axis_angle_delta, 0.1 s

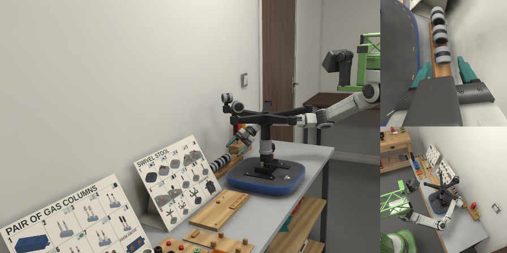R 995 143 114, 40 71 -57, 81 1 58, 68. Base. Camera 180 1740 729, 55 -80 -25, -83 -55 -6

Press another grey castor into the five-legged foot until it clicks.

position: 0.2 0.3 -0.4; rotation: 0.67 -0.54 -0.51 0.2
